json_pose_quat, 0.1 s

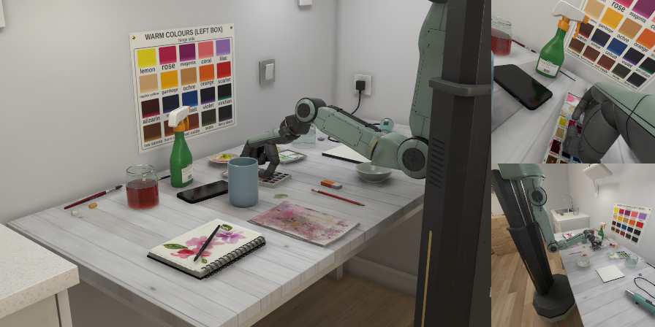R 484 328 17, 2 22 -98, 80 58 14, 5, tips 22 38 129, 24 72 131, 8 53 80, -13 51 71. Base. Camera -1018 731 557, 92 -23 -31, -25 -97 -2
{"arm": {"position": [0.484, 0.328, 0.017], "rotation": [0.041, -0.447, -0.888, -0.102], "gripper": 0.005, "thumb": [0.022, 0.038, 0.129], "index": [0.024, 0.072, 0.131], "middle": [0.008, 0.053, 0.080], "ring": [-0.013, 0.051, 0.071]}, "base": [0.000, 0.000, 0.000]}

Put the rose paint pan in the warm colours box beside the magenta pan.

{"arm": {"position": [0.484, 0.327, 0.015], "rotation": [0.083, -0.452, -0.884, -0.083], "gripper": 0.000, "thumb": [0.022, 0.040, 0.127], "index": [0.024, 0.069, 0.129]}}
